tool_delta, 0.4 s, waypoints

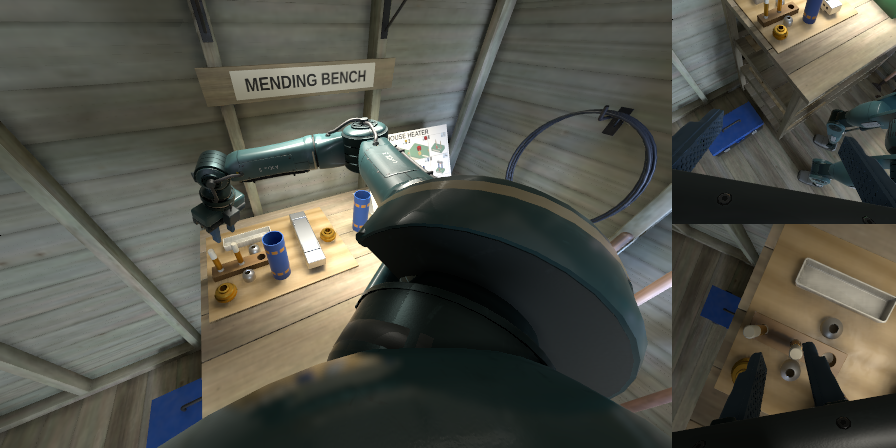R -299 410 433, -28 95 15, 46 0 89, 36. L -425 232 -102, 23 73 65, 93 2 -36, 110. Base. Head -57 41. Camera 578, 0 66 75, 100 0 0

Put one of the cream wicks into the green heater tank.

R500499500500500500500 L500500500500500500500 B493487499
